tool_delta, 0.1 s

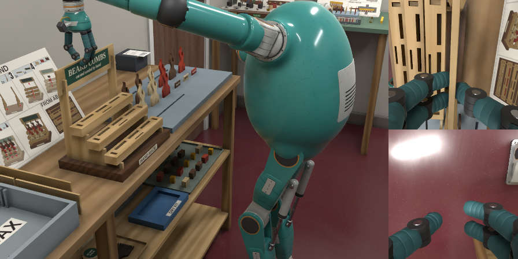R 534 1095 1981, 0 100 2, -54 2 -84, 21, tips 0 -20 146, 12 18 146, -12 18 146. L -337 423 1371, 3 100 0, -92 3 39, 0, tips 0 8 145, 12 -9 147, -12 -9 146. Base. Camera 1586, 0 43 90, 100 1 0

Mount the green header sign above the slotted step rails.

R500500500500500500501t500500500i500500500m500500500 L499500508500500500500t500489495i500510496m500510496 B500500500
